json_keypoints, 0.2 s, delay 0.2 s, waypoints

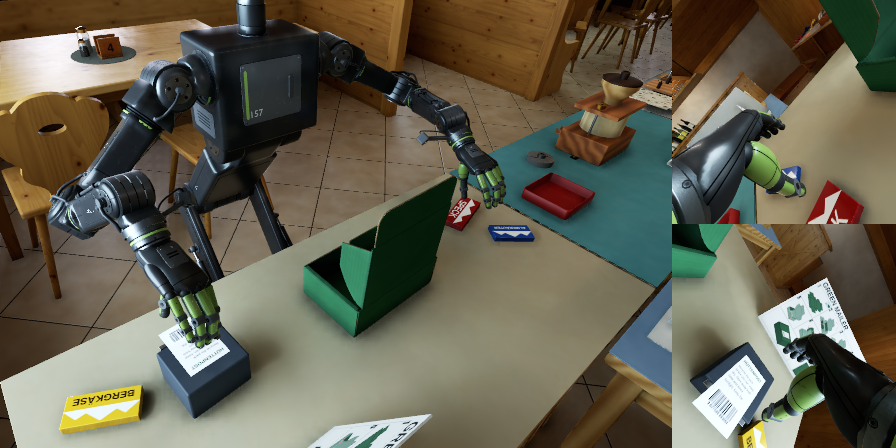R 465 -407 942, 20 -21 -96, 93 35 12, 91, tips 15 -7 124, 21 100 125, 4 99 125, -13 100 122, -28 99 105. L 492 358 897, 38 0 -92, -88 29 -36, 90, tips 15 5 124, 21 -100 126, 4 -100 125, -13 -100 122, -27 -96 106. Base. Camera 951 -542 1517, -58 53 -62, 64 77 6
{"right": {"points": [440.9, -381.6, 1056.9, 413.6, -426.8, 935.6, 516.9, -387.5, 948.9], "thumb": [14.9, -6.7, 124.2], "index": [21.4, 99.9, 125.3], "middle": [3.6, 99.4, 124.8], "ring": [-12.5, 99.9, 121.9], "little": [-27.9, 99.2, 105.1]}, "left": {"points": [446.0, 357.6, 1007.8, 443.2, 373.8, 876.8, 540.3, 341.4, 916.9], "thumb": [14.8, 5.4, 124.3], "index": [21.4, -99.6, 125.6], "middle": [3.6, -99.6, 125.0], "ring": [-12.9, -99.5, 122.0], "little": [-27.0, -96.4, 105.8]}, "base": [0.0, 0.0, 0.000]}

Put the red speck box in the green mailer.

{"right": {"points": [445.5, -458.6, 1049.9, 402.5, -482.2, 927.0, 513.1, -475.5, 937.5], "thumb": [15.0, -6.7, 124.2], "index": [21.3, 99.0, 125.3], "middle": [3.6, 99.6, 124.8], "ring": [-12.5, 100.0, 121.9], "little": [-28.1, 99.2, 105.4]}, "left": {"points": [432.3, 385.8, 993.1, 406.1, 399.0, 864.5, 513.2, 395.4, 889.2], "middle": [3.6, -99.7, 125.0], "ring": [-12.9, -99.7, 122.0], "little": [-27.0, -96.5, 105.7]}, "base": [-0.2, 0.1, 0.000]}
